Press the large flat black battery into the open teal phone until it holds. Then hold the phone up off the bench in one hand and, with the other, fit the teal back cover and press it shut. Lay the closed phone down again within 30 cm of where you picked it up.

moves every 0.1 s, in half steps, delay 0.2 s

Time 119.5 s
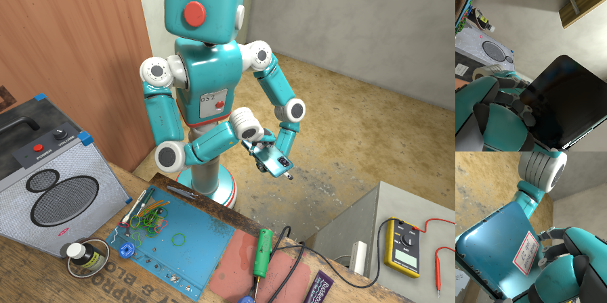C554 R534635351509599488582499557049t510491579i510571579m504529545r493527540l486526537e473626335 L540637342502400493585498553049t510510579i514428581m504475569r493475569l483438571e563638395

R496498501500496500500i500501500m500500499l500501499
Ri500499500
Rt500501500
hold
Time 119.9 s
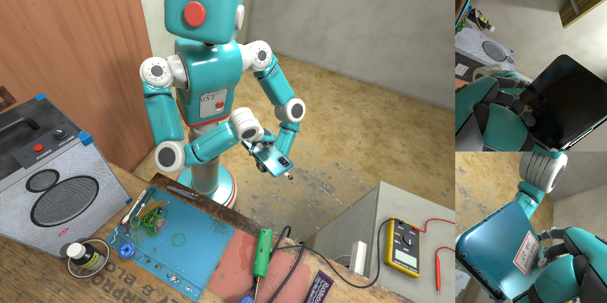C554 R534635351509599488581499559051t511490579i510573579m504529545r493527540l485527536e473626335 L540637342502400493585498553049t510510579i514428581m504475569r493475569l483438571e563638395

hold
R499500502498500499500i500498501
R498502501496500499500
hold
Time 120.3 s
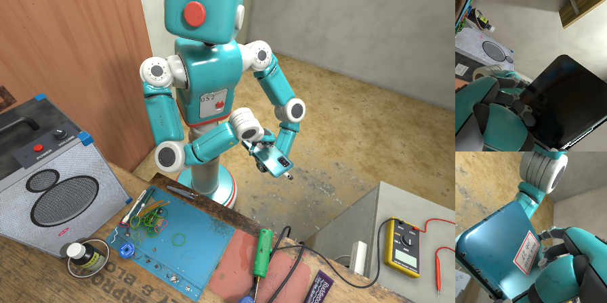C554 R534635351510599488581499559051t511490579i510572579m504529545r493527540l485527536e473626335 L540637342502400493585499553049t510510579i514428581m504475569r493475569l483438571e563638395

Rt499501501
Ri500497501
Rt499502501
hold
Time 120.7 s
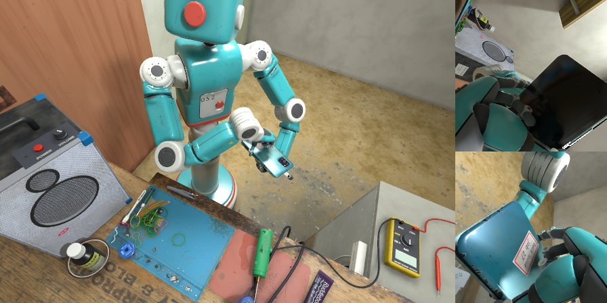C554 R534635351510599487581500559051t510489579i510572579m504529545r493527540l485527536e473626335 L540637342502400493585498553049t510510579i514428581m504475569r493475569l483438571e563638395

R499500502499498498500
R499502502497498497500t500503500
Ri500497501
Rt501504501
hold
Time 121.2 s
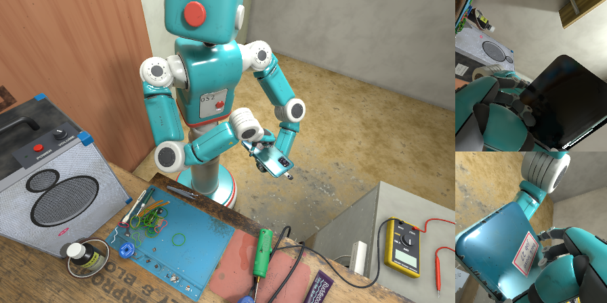C554 R535636351511598486580499559050t510490579i510572579m504529545r493527540l485527536e473626335 L540637342502400493585499553049t510510579i514428581m504475569r493475569l483438571e563638395

hold
R496500501500502500500
R497500503502504499500
R497498503
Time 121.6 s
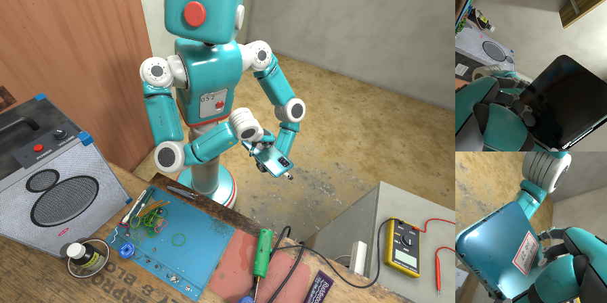C554 R534636351511598486580500559050t511490579i510572579m504529545r493527540l485527536e472626335 L540637342502400493585498553049t510510579i514428581m504475569r493475569l483438571e563638395

hold
hold
Ri500496501
Rt500504500
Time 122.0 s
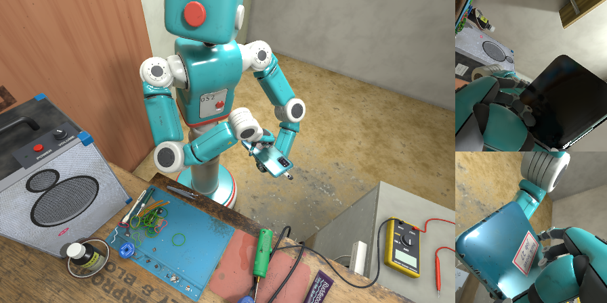C554 R534636351511598486581499558050t511490579i510572579m504529545r493527540l485527536e472627335 L540637342502400493585498553049t510510579i514428581m504475569r493475569l483438571e563638395

Rt505498500i502507497
Rt505496500i505510496
Rt506498500i507510496
Rt501498500i504503499
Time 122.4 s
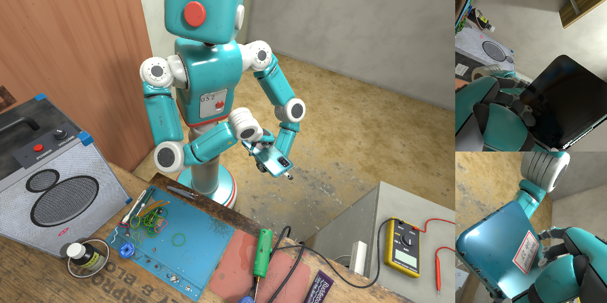C554 R534636351511598486581499558054t514489579i512577577m504529545r493527540l485527536e472627335 L540637342502400493585498553049t510510579i514428581m504475569r493475569l483438571e563638395

Rt496497499i500498502
Ri498496503
Rt496498499
Ri500499501
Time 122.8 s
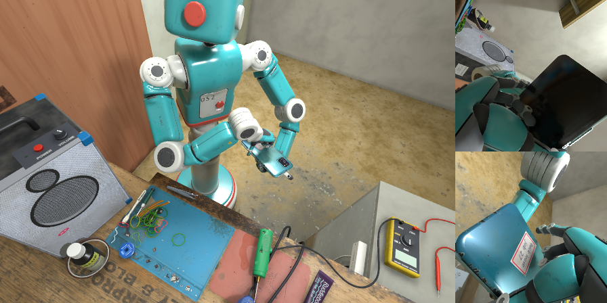C554 R534636351511598486581499558059t513485579i515579577m504529545r493527540l485527536e472627335 L540637342502400493585499553049t510510579i514428581m504475569r493475569l483438571e563638395

hold
hold
R498494501t499500500
R498488501
R497484503
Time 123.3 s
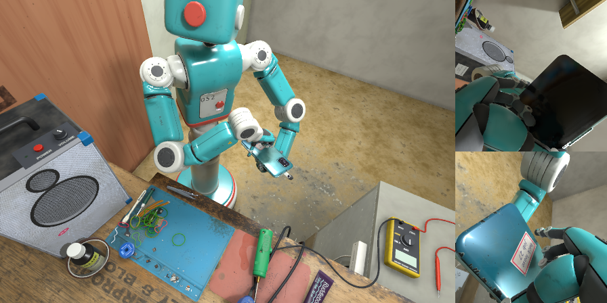C554 R534635351511598486581499558059t511485578i515578578m504529545r493527540l485527536e472626335 L540637342502400493585499553049t510510579i514428581m504475569r493475569l483438571e563638395

R497482503
R499486502
hold
hold
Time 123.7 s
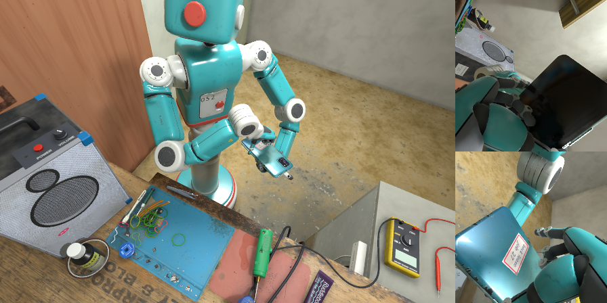C554 R534632351511598486581499558059t510485578i515578578m504529545r493527540l485527536e473625335 L540637342502400493585499553049t510510579i514428581m504475569r493475569l483438571e563638395

hold
R499498498501500502500t500505501i495490500m500500504r500499504l501499503
R502498493503500503500t500510499i495486499
R506496490506500507500t500511498
R507496488506502509500i499494496
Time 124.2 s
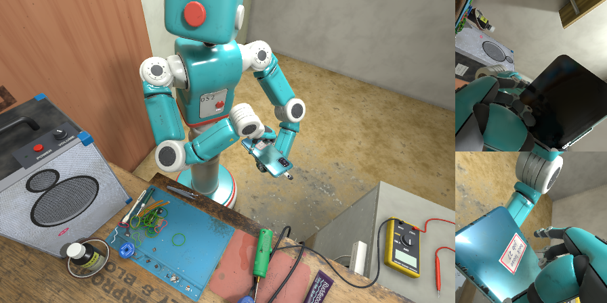C554 R535632350510599487581499558050t510489579i511569579m504529548r493526542l486526538e474624334 L540637342502400493585499553049t510510579i514428581m504475569r493475569l483438571e563638395

R509496487506502509500t499505497i499495496
R509496487508502508500t500505496
R507496488506502509500t500504498i500499500
R504498491506502507500t500506501i500495500r500500499
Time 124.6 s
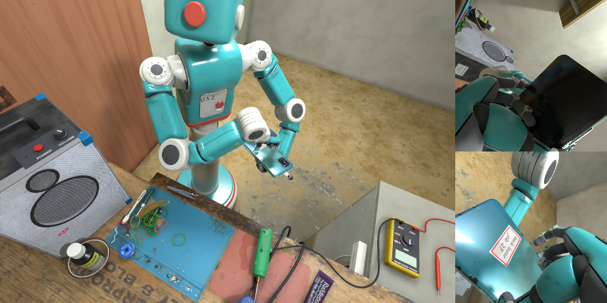C554 R537632347503600493582502557037t510498575i510561574m504529549r493526544l486526539e477622334 L540637342502400493585499553049t510510579i514428581m504475569r493475569l483438571e563638395

R501500496t500501499i500500499r500501500
R498502501t500504500i500496500
Rt500510499i501491499m500500498r500500499l500500499
R498500501t500499498i500502499m499500500r500499500l500500501
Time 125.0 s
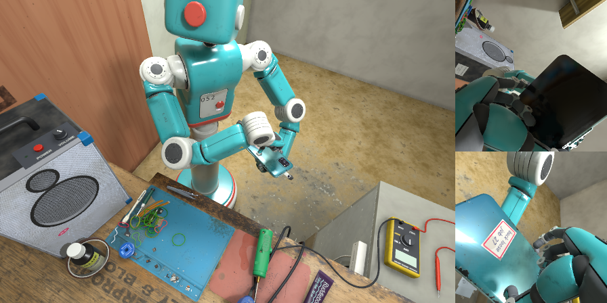C554 R538632346500600495582503557032t510502574i510559574m504529549r493527543l486526539e478621334 L540637342502400493585499553049t510510579i514428581m504475569r493475569l483438571e563638395

Ri500504499m500500501r500499500
Rm500500501r500500501l500500501
hold
R497500503t502496503i500504503
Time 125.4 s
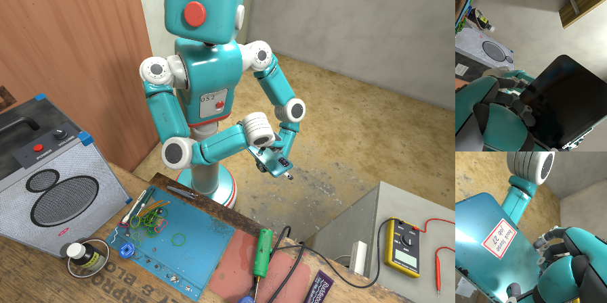C554 R538632346500600495583503556032t510502573i510560573m504529549r493526543l486526540e478621334 L540637342502400493585499553049t510510579i514428581m504475569r493475569l483438571e563638395

hold
R497502503i500503502
R497504503t499499500
R496506501t498500500
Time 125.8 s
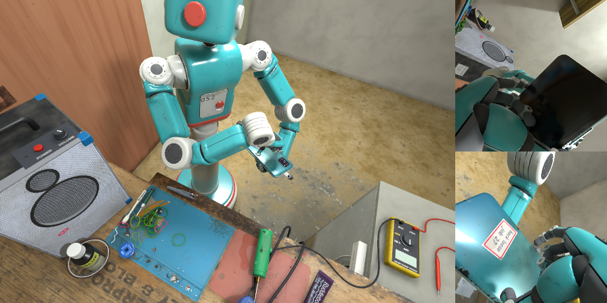C554 R538632346500600495582503556038t512498575i510564576m504529549r493526544l486526540e478621335 L540637342502400493585499553049t510510579i514428581m504475569r493475569l483438571e563638395

R496506501
R498506501
R499506502
hold
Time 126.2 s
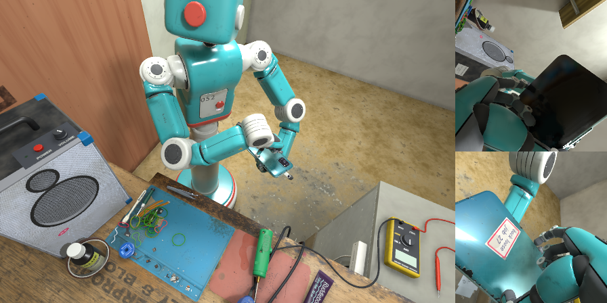C554 R538634346500600495583503556038t510498575i510564576m504529549r493526544l486526540e478622335 L540637342502400493585499553049t510510579i514428581m504475569r493475569l483438571e563638395

R496504501
hold
Rt500499500 Ll499500500
Ri500499500 Lm500500501r500499502l498500500
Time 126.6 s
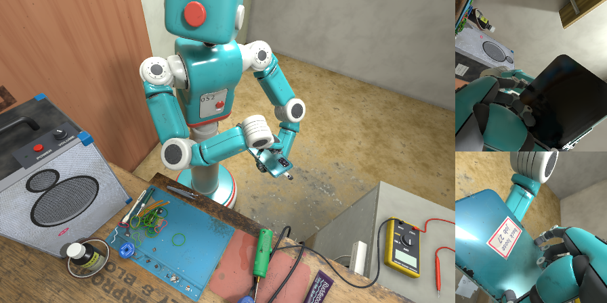C554 R538635346500600495582502557038t510499575i510564576m504529549r493526544l486526540e477622335 L540637342502400493585498553049t510510579i514428581m504475569r493475569l483438571e563638395

Ll497500500
Lr500498502l496498500
Lr500498503
R498504501 Lr500497503l498498499
R498508501
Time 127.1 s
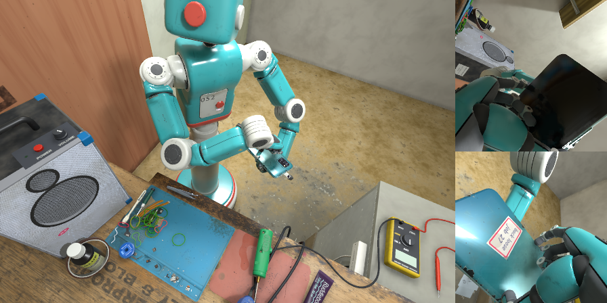C554 R538635346500600495582503557038t510498575i510564576m504529549r493526544l486526540e477622335 L540637342502400493585498553048t510510579i514428581m504475569r493475570l481438571e563638395

R496510501i500499501
R496510501 Ll503502501
Rt500499501
Ll503502501
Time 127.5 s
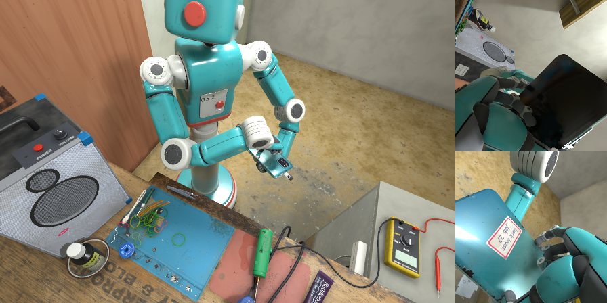C554 R538635346500600495582502557038t510498575i510564575m504529549r493526544l486526540e477623335 L540637342502400493585498553048t510510579i514428581m504475569r493475569l480437570e563638395

Ll503502500
Ll502502501
Rt501499501i500499501 Lr500498502l500502501
R498508501
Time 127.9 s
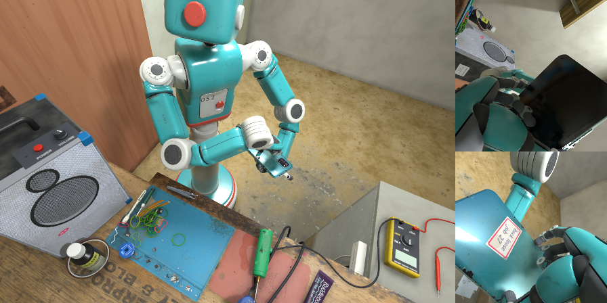C554 R538635346500600495582502557038t509498575i510564576m504529549r493526544l486526540e477623335 L540637342502400494585498553048t510510579i514428581m504476569r493476569l483438571e563638395

R498512501
hold
R496512501
hold
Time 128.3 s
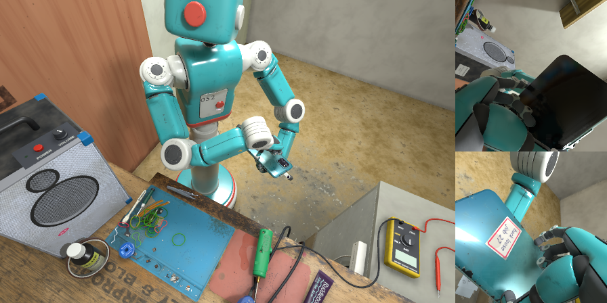C554 R538636346500600495582502557038t510498575i510564576m504529549r493526544l486526540e477623335 L540637342502400494585498553048t510510579i514428581m504476568r493476568l483438571e563638395

hold
R496506501 Lr500498502
R496502501
R496498501
R496494501
R498492501
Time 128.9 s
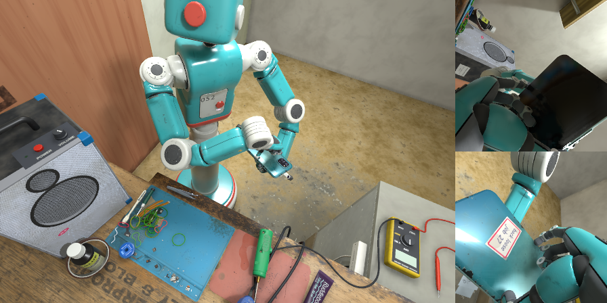C554 R538635346500600495582503557038t510498575i510564576m504529549r493526544l486526540e477623335 L540637342502400494585498553048t510510579i514428581m504476569r493475568l483438571e563638395

R498490501
R496488501
R497488503i500501500 Ll500501500
R497492503t500501499i500501499
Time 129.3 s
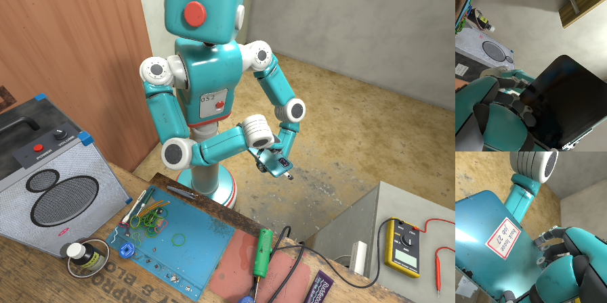C554 R538634346500600495582503556039t510497576i510563577m504529549r493526544l486526540e478622335 L540636342502400494585499553048t510510579i514428581m504475569r493475569l483439571e563638395

hold
R498498501 Ll500499500
R498498501
hold
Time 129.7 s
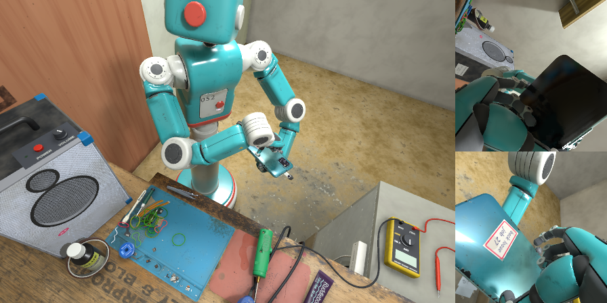C554 R538632346500600495583503556038t510498575i510564576m504529549r493526544l486526540e478621335 L540637342502400493585499553048t510510579i514428581m504475570r493475569l483439571e563638395

Rt502500503i504496503
hold
Lr500499501
Rt500498502i501498502
hold
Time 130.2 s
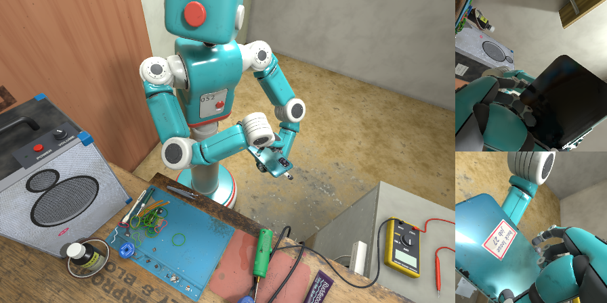C554 R538632346500600495582503556037t512498578i513561578m504529549r493526544l486526540e478621335 L540637342502400493585499553048t510510579i514428581m504475570r493474569l482438571e563638395

Rt499497501i500500501
Rt499497501i500502501 Lr500499502
Rt500496501
Rt500496501i500502501
Rt500496500i500503501
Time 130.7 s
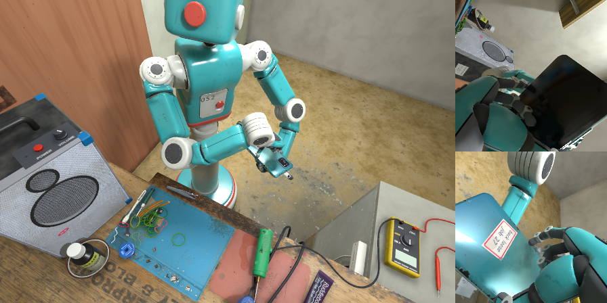C554 R538632346500600495582503556041t511494580i514562580m504529549r493526544l486526540e478621335 L540637342502400493585499553048t510510579i514428581m504475570r493475570l482438571e563638395

Rt499495499
Rt499495499i500504500
Ri501504500
Rt500505502i500496502
Rt500499500i500504500
Rt500497499i500505499
Ri500508498
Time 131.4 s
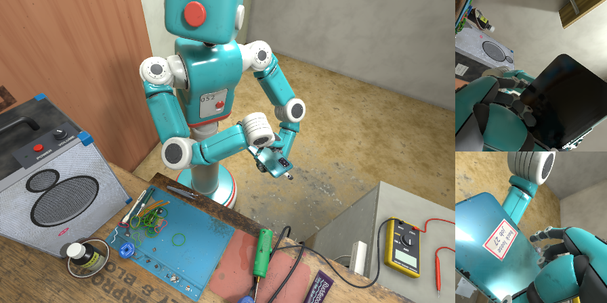C554 R538632346500600495582503556048t510489580i514565582m504529549r493526544l486526540e478621335 L540637342502400493585499553048t510510579i514428581m504475570r493475570l482439571e563638395

Ri501506498
Ri500505499
Ri500504498
Ri500504499
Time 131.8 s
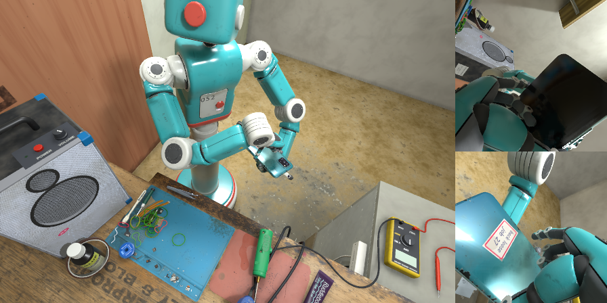C554 R538632346500600495582503556056t510485579i515573580m504529549r493526544l486526540e478621335 L540637342502400493585499553048t510510579i514428581m504475570r493475570l482439571e563638395

hold
hold
R497502503i500501500
R497506503
R496508501
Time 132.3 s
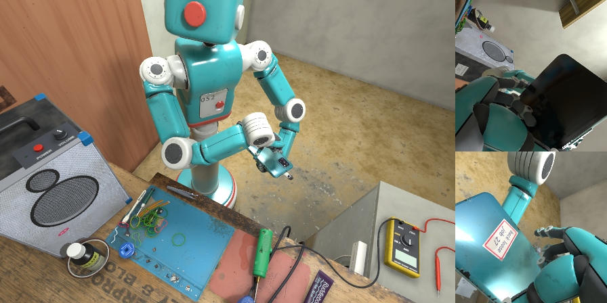C554 R538633346500600495582503556059t510485578i515578578m504529549r493526544l486526540e478621335 L540637342502400493585499553048t510510579i514428581m504475570r493475570l482439571e563638395

R496510501
R497510503
R497508503
R498506501
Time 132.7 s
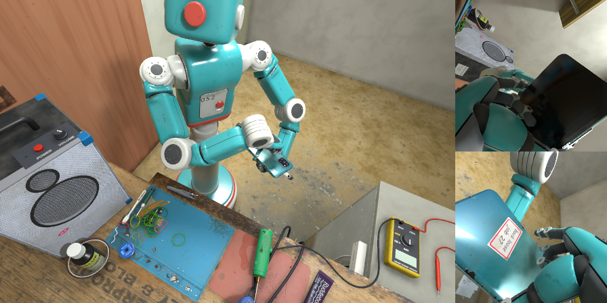C554 R538635346500600495582503556059t510485578i515578578m504529549r493526544l486526540e477623335 L540637342502400493585499553048t510510579i514428581m504475570r493475570l482439571e563638395

R498504501
hold
hold
hold
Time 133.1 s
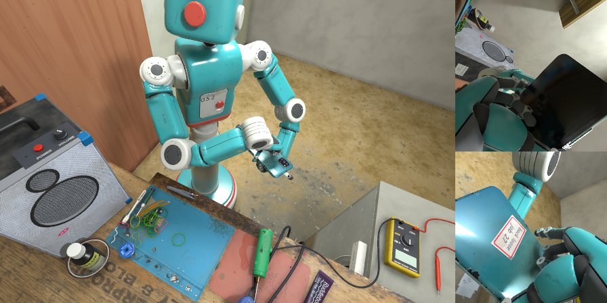C554 R538636346500600495582503556059t510485578i515578578m504529549r493526544l486526540e477623335 L540637342502400493585499553048t510510579i514428581m504475570r493475570l482439571e563638395

Rt500505501i496490500
Rt499510499i495487498
Rt499512500i496489501
Rt500515502i499488503m500500499r500500499l500500499
Rt500521503i501477504m500500498r500500498l501500498
Rt500526503i501470502
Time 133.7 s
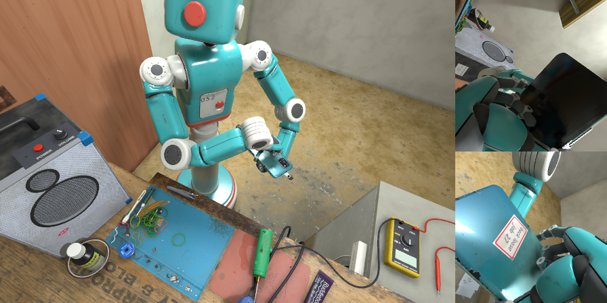C554 R538636346500600495582503556049t510491578i510572577m504529549r493526544l486526540e477623335 L540636342502400493585499553049t511510579i514428581m504475570r493474571l482439571e563638395

Ri501471501m500500498r500500498 Lr500499501
Rt500528501i501472500m500500498r500500498l500500498
Rt501528501m500500498 Li500504502r500498502
Ri501473500m500500498r500500498
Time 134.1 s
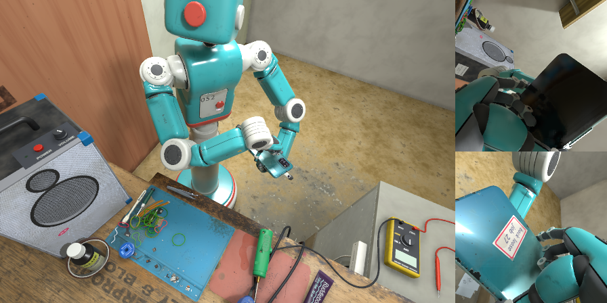C554 R538636346500600495582502556048t510491579i510569580m504529547r493526542l486526538e477623335 L540637342502400493585498553048t511510579i514428581m504475570r493474571l482439571e563638395

hold
Rm500500498r500500498l500500498
hold
hold
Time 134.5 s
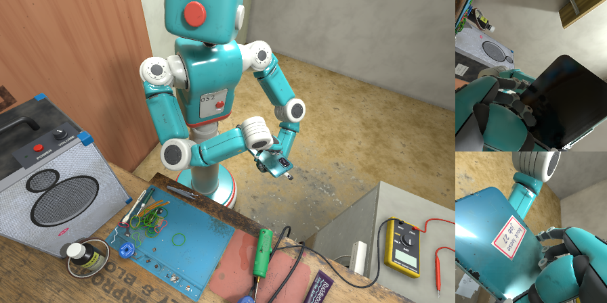C554 R538636346500600495582503556048t510491579i511569580m504529544r494526540l486526536e477623335 L540637342502400493585498553048t510510579i515428581m504475570r493474571l482439571e563638395

Rt500527500m500500498r500501499l500501499 Lt505503500i500497499r500499500
Lr500499500
Lt504503500
Lt502503499i501497498r500500501
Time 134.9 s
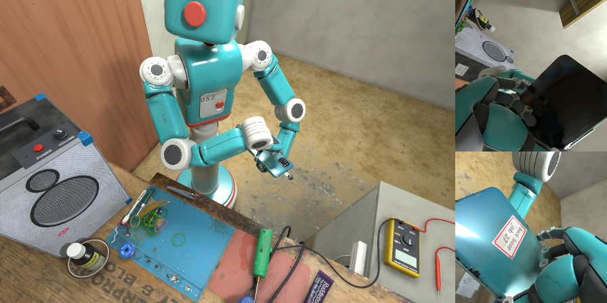C554 R538636346500600495582503556047t510493580i511571579m504529542r494527538l486527534e477623335 L540637342502400493585498553052t513512579i515427581m504475570r493474570l483439571e563638395

Lt499503499i501497498
Lt497502499i500497498
Rt499523499m500501500r500501499l500501500 Lt497501500
hold
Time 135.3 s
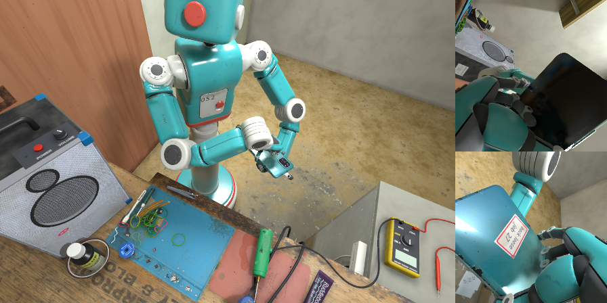C554 R538636346500600495583503556047t510494581i511572579m504529542r494527538l486527534e477623335 L540637342502400493585498553056t513516578i515425580m504475569r493475570l483439571e563638395

hold
L498500501
L498502501
R497496503 L497502503
Ri501469500 L497504503
Lt499502499
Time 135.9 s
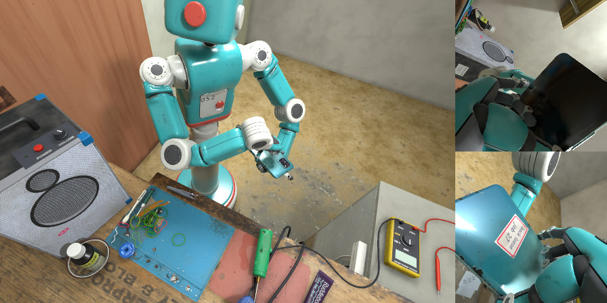C554 R538636346500600495582503556047t509494581i511572579m504530542r494528537l485528534e477623335 L540637342502400493585499553056t512516578i515425580m504475570r493475571l483439571e563638395

Li500497499
hold
Lt499502499
hold
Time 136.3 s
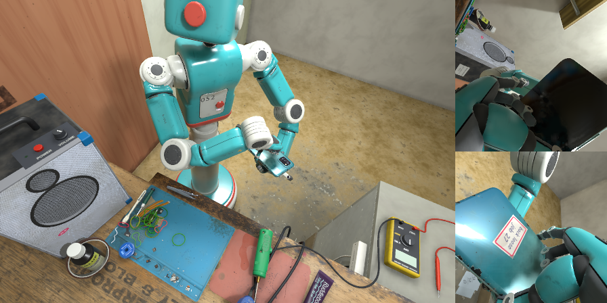C554 R538636346500600495582503556047t509494581i511573579m504530542r494528537l485528534e477623335 L540638342502400493585498553057t511516578i515423579m504475570r493475571l483439571e562638395

Rt499521499i502468500 Lt500502499
hold
L496498501
hold
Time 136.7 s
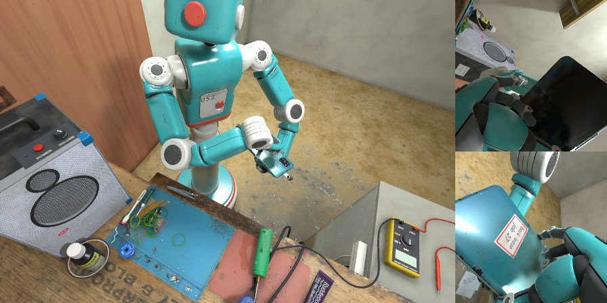C554 R538636346500600495582503556047t509494581i512572579m504530542r494528537l485528534e477623335 L540638342503400493585499553058t511516578i515422578m504475570r493475571l483439571e562638395

hold
hold
Rt502521499i499467500
hold
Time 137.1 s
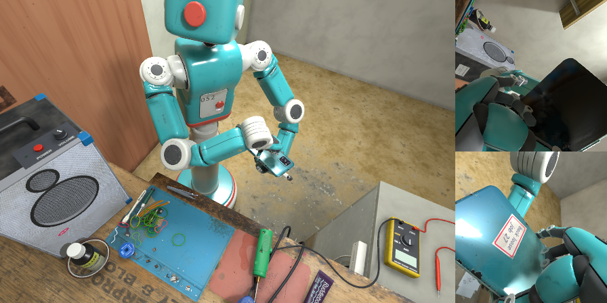C554 R538636346500600495582503556047t508495581i513572579m504530542r494528537l485528534e477623335 L540638342502400493585499553059t511517577i515422578m504475570r493475571l483439571e562638395

hold
hold
hold
hold
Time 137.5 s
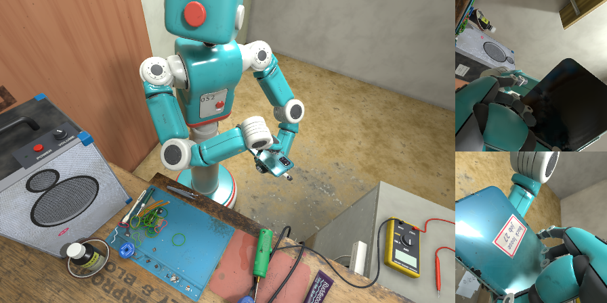C554 R538636346500600495582503556047t510494581i512572579m504530542r494528537l485528534e477623335 L540638342503400493585499553059t511517577i515422578m504475570r493475571l483439571e562638395

hold
Rt501520500
hold
hold
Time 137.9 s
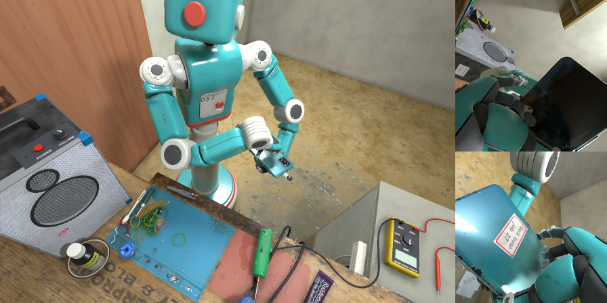C554 R538636346500600495582503556047t510494581i512572579m504530542r494528537l485528534e477623335 L540638342502400493585499553059t511518577i515422578m504475570r493475571l483439571e562638395

hold
hold
hold
hold
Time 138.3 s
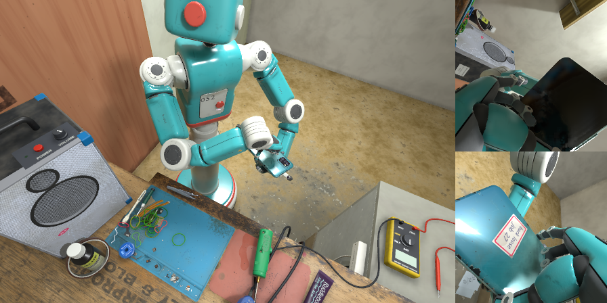C554 R538636346500600495582503556047t511494581i511572579m504530542r494528537l485528534e477623335 L540638342502400493585499553059t511518577i515422578m504475570r493475571l483439571e562638395

Ri501466499
Re505504505
Re512518515
Re521526523
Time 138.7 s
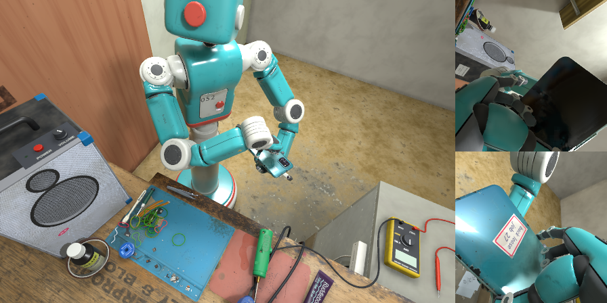C554 R538636346500600495583503556047t511493581i512571579m504530542r494528537l485528534e477624335 L540638342502400493585499553059t511518577i515422578m504475570r493475571l483439571e562638395

Re522526527
R498498501498500501500
hold
Rt499521499
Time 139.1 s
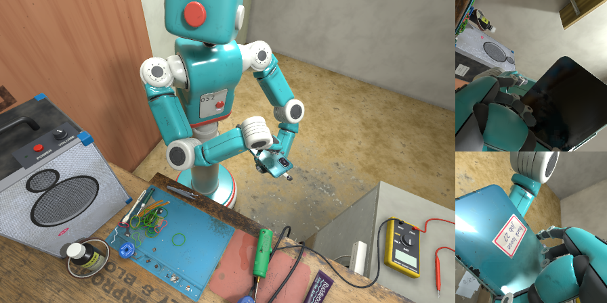C554 R538636346500600495582503556048t511493581i512571579m504530542r494528537l485528534e481628340 L540638342503400493585499553059t511518577i515422578m504475570r493475571l483439571e562638395

hold
hold
hold
R497496503 L497502503
